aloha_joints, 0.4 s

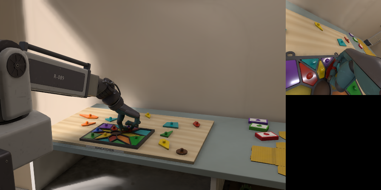R joints -6 72 52 -33 -47 59, 650 2 19, 0 0 -100, 81 -58 0, 0, tips 18 36 103, 19 58 103, 7 33 76, -8 29 68, -17 31 61. Torso joints 686. Base. Camera -396 -684 489, 83 49 -24, 51 -86 0
[-0.105, 1.251, 0.052, -0.573, -0.822, 1.029, 0.00, 0.018, 0.036, 0.103, 0.019, 0.058, 0.103, 0.007, 0.033, 0.076, -0.008, 0.029, 0.068, -0.017, 0.031, 0.061, 0.686, 0.000, 0.000, 0.000]

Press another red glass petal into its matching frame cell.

[-0.105, 1.231, 0.057, -0.581, -0.808, 1.042, 0.01, 0.018, 0.037, 0.102, 0.019, 0.054, 0.101, 0.007, 0.033, 0.075, -0.008, 0.029, 0.067, -0.017, 0.031, 0.061, 0.685, 0.000, 0.000, 0.000]
